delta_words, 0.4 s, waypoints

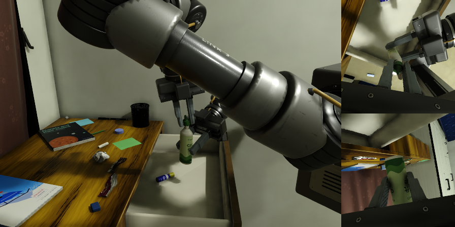R 39 331 685, -61 42 -67, 75 5 -66, 35. L 36 249 678, 16 98 12, 97 -18 14, 19. Camera 544, 0 32 95, 100 2 0

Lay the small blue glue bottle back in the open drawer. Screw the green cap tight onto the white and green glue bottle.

R right 1 away 1 tipaway 0 close 35 L right 3 up 2 away 1 tipnear 4 tipleft 11 close 19
